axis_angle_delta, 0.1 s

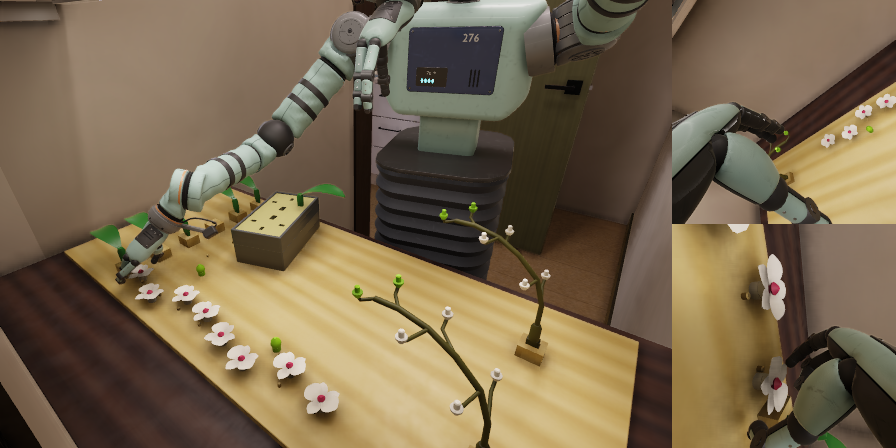R 579 -498 32, -3 -55 -84, 100 -5 0, 42, tips 13 2 99, 13 76 100, 5 36 63. L 466 -42 378, 0 0 -100, -100 0 0, 81, tips 13 10 103, 18 -89 104, 3 -89 105. Base. Camera 966 129 474, -79 -37 -49, -41 91 -3

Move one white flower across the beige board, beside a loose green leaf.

right position: 0.0 0.1 -0.9; gripper: 3.9; thumb: 0.0 0.2 -0.3; index: 0.0 -0.3 -0.4; middle: 0.0 0.0 0.0
left position: 0.0 0.0 0.0
base: 0.0 0.0 0.0
